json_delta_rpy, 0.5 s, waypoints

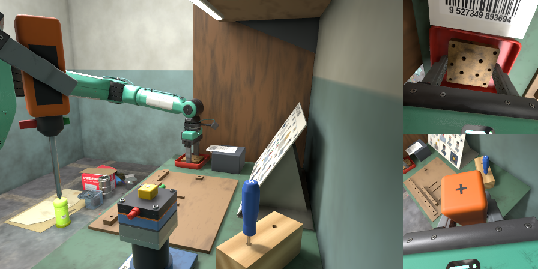R 538 -240 370, 61 53 -60, 66 -75 0, 42. L 613 488 24, 0 1 -100, -27 -96 -1, 75. Base. Camera 736 -549 387, -8 97 -24, 100 8 1

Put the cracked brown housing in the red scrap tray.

{"right": {"position": {"x": -0.2, "y": -0.1, "z": 0.7}, "rotation": {"roll": 0.1, "pitch": 0.0, "yaw": 0.0}, "grip": 0.29}, "left": {"position": {"x": 0.4, "y": -0.5, "z": -3.9}, "rotation": {"roll": -0.2, "pitch": -0.1, "yaw": 0.0}, "grip": 0.59}}
